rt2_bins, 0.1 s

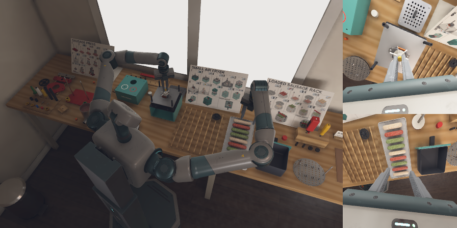R 625 -400 318, 0 0 -100, 0 -100 0, 62. L 601 197 234, 1 0 -100, 74 -67 1, 12. Base. Camera -293 -598 1446, 48 40 -78, 61 -79 -4

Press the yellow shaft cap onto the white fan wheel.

0 128 128 128 128 128 128 131 128 128 128 128 128 128 255 128 128 128
